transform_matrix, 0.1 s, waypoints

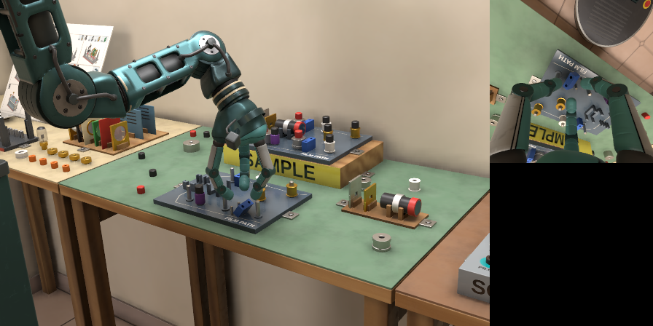R 358 -185 61, 0 2 -100, 15 99 2, 35, tips 0 -26 153, 22 13 153, -22 13 153. Base. Camera -523 -674 480, 82 45 -35, 46 -89 -6
matrix: -0.989 0.146 0.000 0.358 0.146 0.989 0.017 -0.185 0.002 0.017 -1.000 0.061; gripper: 0.035; thumb: 0.000 -0.026 0.153; index: 0.022 0.013 0.153; middle: -0.022 0.013 0.153
base: 0.000 0.000 0.000

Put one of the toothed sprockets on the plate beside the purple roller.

matrix: -0.983 0.184 -0.001 0.355 0.184 0.983 0.011 -0.212 0.003 0.011 -1.000 0.068; gripper: 0.051; thumb: 0.000 -0.033 0.152; index: 0.029 0.017 0.152; middle: -0.028 0.017 0.152
